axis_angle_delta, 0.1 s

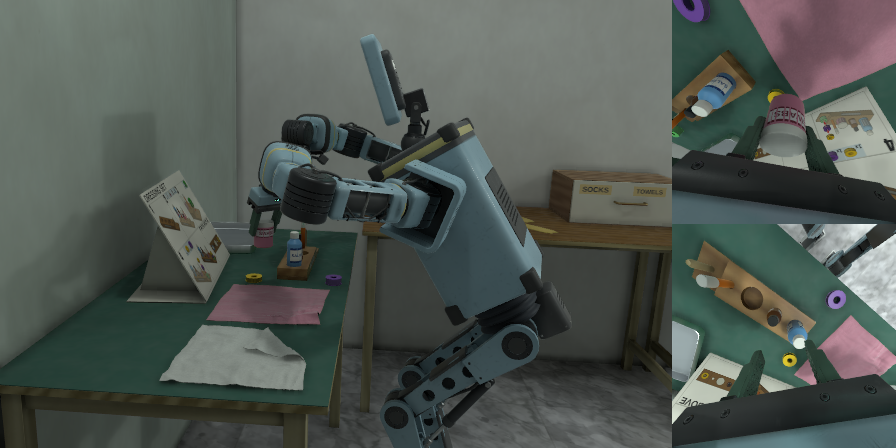R 456 77 977, 1 2 -100, -89 46 1, 56. L 478 245 943, 34 -20 -92, 50 87 0, 52. Base. Camera -195 1658 1316, 31 -93 -22, -95 -32 3

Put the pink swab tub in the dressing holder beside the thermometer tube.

right position: 1.6 -4.7 -0.7; rotation: 0.53 -0.10 0.84 4.2
left position: 0.1 -5.1 1.3; rotation: -0.73 -0.44 -0.51 0.1; gripper: 4.3
base: 0.0 0.0 0.0
